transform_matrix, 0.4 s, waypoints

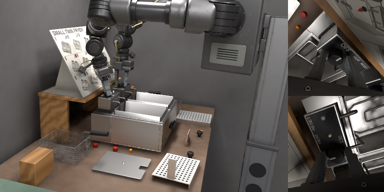R 571 -58 999, 0 0 -100, -100 -5 0, 37. L 547 116 1002, -20 -19 -96, 69 -72 0, 37. Base. Camera -103 1234 1378, 37 -88 -29, -91 -41 6
right matrix: 0.053 -0.999 0.002 0.571 -0.999 -0.053 -0.003 -0.058 0.003 -0.001 -1.000 0.999; gripper: 0.037
left matrix: 0.697 0.689 -0.199 0.547 0.662 -0.724 -0.193 0.116 -0.277 0.003 -0.961 1.002; gripper: 0.037
base: 0.000 0.000 0.000

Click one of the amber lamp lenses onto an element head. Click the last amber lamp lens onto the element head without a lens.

right matrix: 0.057 -0.998 0.000 0.567 -0.998 -0.057 -0.004 -0.058 0.004 0.000 -1.000 1.024
left matrix: 0.693 0.693 -0.200 0.550 0.665 -0.721 -0.193 0.121 -0.278 0.001 -0.961 1.020
